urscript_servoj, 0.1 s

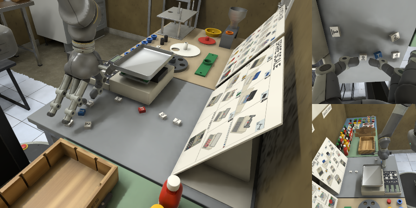R joints -55 29 -24 129 7 32 99, 401 205 23, 1 -9 -100, 6 -99 9, 24, tips 0 -25 158, 30 125 157, 0 22 160, -30 122 159. Torso joints 768. Camera 847 -178 470, -35 69 -63, 86 50 7
servoj([-0.9660, 0.5080, -0.4131, 2.2462, 0.1236, 0.5586, 1.7278])
rq_move(216)
set_thumb([0.000, -0.025, 0.158])
set_index([0.030, 0.125, 0.157])
set_middle([0.000, 0.022, 0.160])
set_ring([-0.030, 0.122, 0.159])
set_torso([0.768])

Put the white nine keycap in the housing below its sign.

servoj([-0.9545, 0.5272, -0.4002, 2.2453, 0.1436, 0.5358, 1.7235])
rq_move(217)
set_thumb([0.000, -0.023, 0.158])
set_index([0.030, 0.125, 0.156])
set_middle([0.000, 0.020, 0.160])
set_ring([-0.030, 0.126, 0.156])
